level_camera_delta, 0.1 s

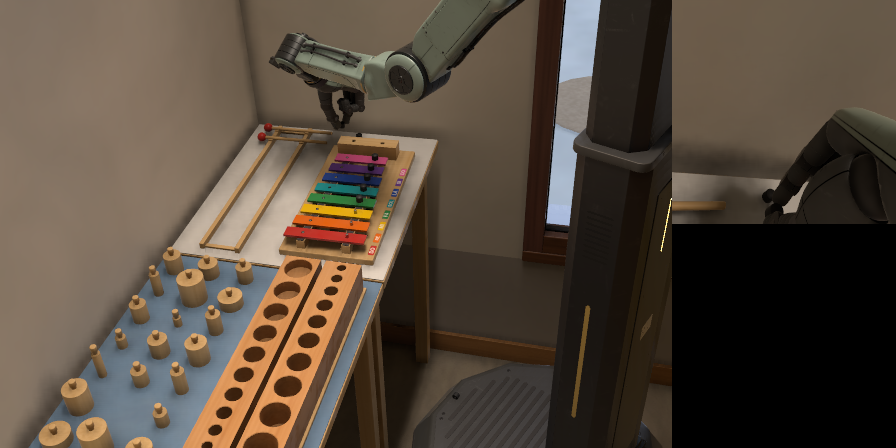R -67 1003 1757, 1 100 2, 76 -2 65, 1, tips 20 42 149, 22 71 151, 8 53 85, -13 48 77. Base. Camera 1814, -5 60 80, 100 8 0

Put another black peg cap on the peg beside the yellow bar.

R502484470499492499499t500503499i500497499m500500500r500500500 B500500500
